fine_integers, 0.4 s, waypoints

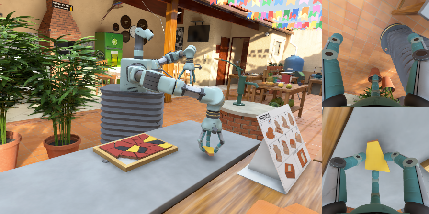R 468 -565 43, 0 0 -100, -86 51 0, 45, tips 0 -31 146, 26 15 146, -26 15 146. L 391 280 253, 0 0 -100, 26 -97 0, 142, tips 0 82 147, 71 -41 147, -71 -41 147. Base. Camera 287 -1550 454, -5 97 -23, 100 7 6
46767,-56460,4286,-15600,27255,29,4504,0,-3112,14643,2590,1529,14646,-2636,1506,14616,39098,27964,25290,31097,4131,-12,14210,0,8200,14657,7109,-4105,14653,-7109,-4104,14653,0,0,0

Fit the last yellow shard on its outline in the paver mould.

35874,-61215,6478,-6121,30723,628,3042,0,-2578,14503,1809,1086,14432,-1975,1148,14401,39011,27925,25333,31086,4131,13,14210,0,8202,14656,7109,-4105,14653,-7109,-4104,14653,4,1,0
